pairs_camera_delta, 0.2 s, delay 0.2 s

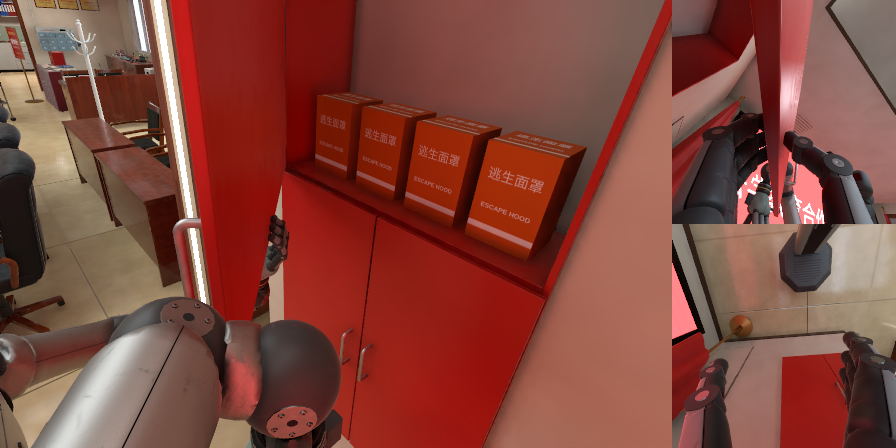R -46 311 373, -5 87 49, -68 -39 62, 126, tips 0 -75 145, 23 74 147, 0 74 147, -23 74 147. L -140 10 695, 24 -64 -73, -97 -16 -18, 7, tips 0 7 144, 23 -18 146, 0 -18 147, -23 -19 146. Camera 1879, 6 -87 -48

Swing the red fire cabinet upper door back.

R: position x=+0 y=+0 z=+0 | L: position x=+79 y=-1 z=+13 rotation rx=+0.7 ry=-10.7 rz=-5.0 grip=-7 thumb thumb_x=+0 thumb_y=-10 thumb_z=-5 index index_x=+0 index_y=+5 index_z=-2 middle middle_x=+0 middle_y=+6 middle_z=-3 ring ring_x=+0 ring_y=+3 ring_z=-2
